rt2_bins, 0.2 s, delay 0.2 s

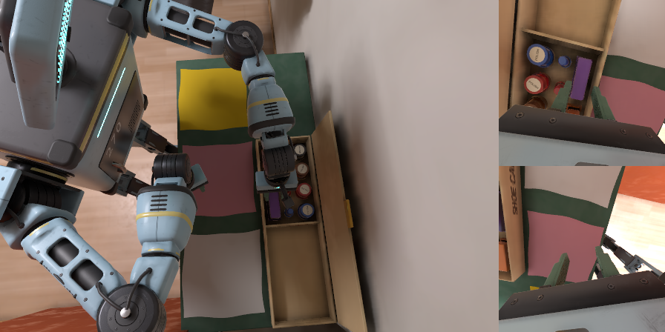R 293 -115 156, 6 -7 -100, -74 -67 1, 50. L 529 -59 106, 9 -24 -97, -95 -31 -1, 38. Base. Camera 491 -236 1039, -6 26 -96, 97 23 0

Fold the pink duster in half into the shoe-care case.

0 128 128 128 128 128 128 139 128 129 130 128 128 128 167 128 128 128
